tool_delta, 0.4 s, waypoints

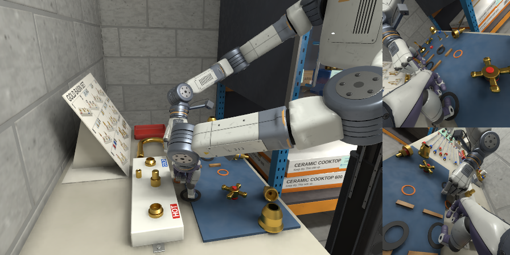R -24 386 724, 1 100 0, -5 1 -100, 9, tips 18 30 107, 18 64 107, 6 43 74, -10 40 66, -21 39 60. L 11 412 586, 0 100 0, -5 0 -100, 9, tips 17 -30 107, 18 -64 107, 6 -43 75, -10 -40 66, -21 -39 60. Base. Camera 416, 1 35 94, 100 -2 0

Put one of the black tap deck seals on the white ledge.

R501503502499499500501t500501499i500500501m499500500r500500500l500501500 L500500500500500500500t500500500i500500500m500500500r500501500l499500500 B499500500
